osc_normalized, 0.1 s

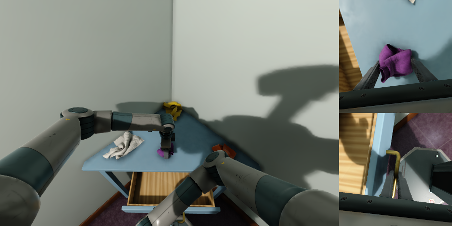R 202 -4 717, 18 -32 -93, -98 1 -19, 12. L 533 17 814, 0 0 -100, 100 -2 0, 84. Base. Head 0 49. Camera 135 1 1597, 66 0 -75, 0 -100 0

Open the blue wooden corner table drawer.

[-0.022, 0.001, 0.000, 0.000, 0.000, 0.000, 1.00, 0.000, 0.000, 0.000, 0.000, 0.000, 0.000, -0.31, 0.000, 0.000, 0.000, 0.000, 0.000]
